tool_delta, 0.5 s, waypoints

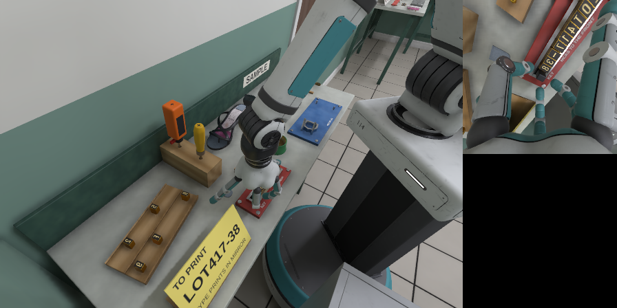R 83 524 381, 7 99 11, 55 6 -83, 43, tips 0 -30 146, 110 -36 132, 17 24 146, -17 24 146, -111 -36 131. Base. Camera 1379, 2 71 71, 100 -4 0

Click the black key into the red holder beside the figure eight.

R511498442501496500542t500479500i504499496m513518500r487519500l498499498 B500500500
